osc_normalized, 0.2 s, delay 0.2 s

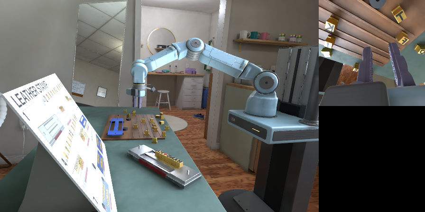R 692 -161 81, -1 0 -100, 62 -78 0, 25. Base. Camera 842 881 312, -24 -95 -21, -97 24 4

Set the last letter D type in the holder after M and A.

[0.004, -0.247, -0.044, -0.007, -0.009, -0.204, 0.31, 0.000, 0.000, 0.000]
